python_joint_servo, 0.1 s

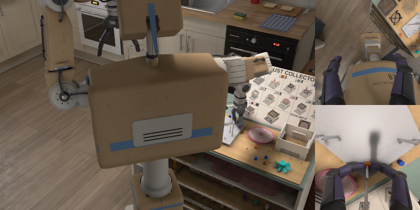R joints 64 51 -104 57 -51 4 101, 362 -508 26, 0 0 -100, 100 -3 0, 10, tips 0 -14 129, 0 13 130. L joints 159 2 -109 93 -70 68 -89, 274 72 559, 0 0 -100, 0 -100 0, 126, tips 0 75 146, 0 -74 147. Torso joints 699. Base. Camera -966 200 1148, 81 -18 -56, -23 -97 -2
right.servo_j([1.110, 0.891, -1.823, 0.987, -0.899, 0.076, 1.758])
right.gripper.move(0.010)
right.move_thumb(0.000, -0.014, 0.129)
right.move_index(0.000, 0.013, 0.130)
left.servo_j([2.770, 0.033, -1.902, 1.614, -1.220, 1.184, -1.550])
left.gripper.move(0.126)
left.move_thumb(0.000, 0.075, 0.146)
left.move_index(0.000, -0.074, 0.147)
torso.move(0.699)
base.move(0.000, 0.000, 0.000)

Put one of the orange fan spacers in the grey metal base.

right.servo_j([1.109, 0.890, -1.824, 0.984, -0.897, 0.076, 1.757])
right.gripper.move(0.000)
right.move_thumb(0.000, -0.013, 0.129)
right.move_index(0.000, 0.011, 0.129)
left.servo_j([2.770, 0.031, -1.904, 1.612, -1.220, 1.185, -1.551])
